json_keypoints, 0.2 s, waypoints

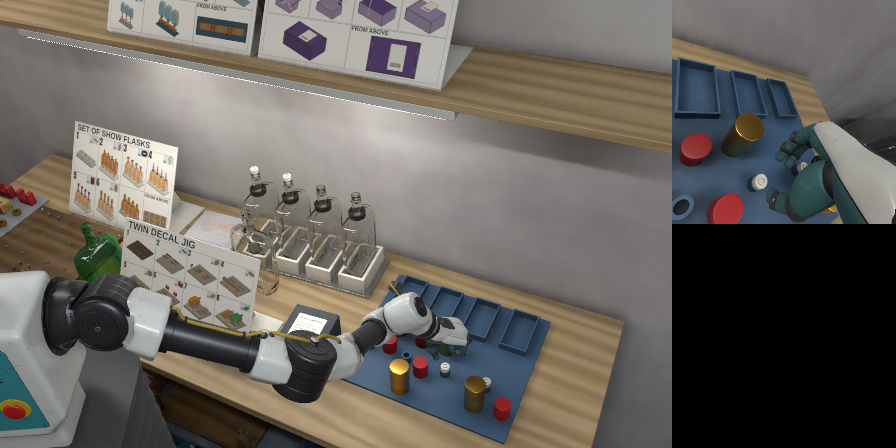R 243 -778 96, 0 1 -100, 30 -95 0, 34, tips 15 22 124, 24 72 126, 6 71 125, -10 40 66, -21 40 59. Base. Camera -723 -587 1328, 76 2 -65, -4 -100 -8
{"arm": {"points": [242.6, -779.0, 216.3, 234.4, -752.9, 96.4, 250.8, -804.0, 96.1], "thumb": [15.0, 22.5, 124.5], "index": [23.5, 71.5, 125.9], "middle": [6.5, 70.7, 125.3], "ring": [-9.9, 40.2, 66.2], "little": [-21.2, 39.5, 58.9]}, "base": [0.0, 0.0, 0.000]}

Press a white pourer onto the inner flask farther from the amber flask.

{"arm": {"points": [242.7, -779.0, 186.6, 234.0, -752.9, 66.6, 251.1, -804.6, 66.5], "thumb": [15.1, 21.8, 124.4], "index": [23.5, 71.3, 125.8], "middle": [6.4, 70.6, 125.3], "ring": [-9.9, 40.3, 65.4], "little": [-21.8, 39.6, 58.4]}, "base": [-0.2, -0.1, 0.000]}
